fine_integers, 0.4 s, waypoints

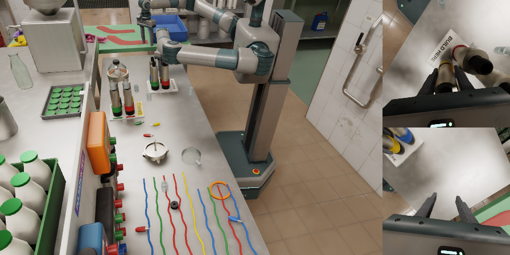R 656 -449 178, 0 0 -100, 80 -60 0, 62. L 548 -180 80, 0 0 -100, 55 84 0, 51. Base. Camera 531 1359 888, -9 -77 -64, -100 9 4
65649,-44921,17828,-28059,-14109,-23,6168,54776,-17968,7971,-8995,-30084,-16,5145,0,0,0

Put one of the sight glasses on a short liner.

65734,-44729,17780,-28047,-14102,-15,5368,54763,-17982,9946,-8995,-30082,-18,6645,1,-3,2
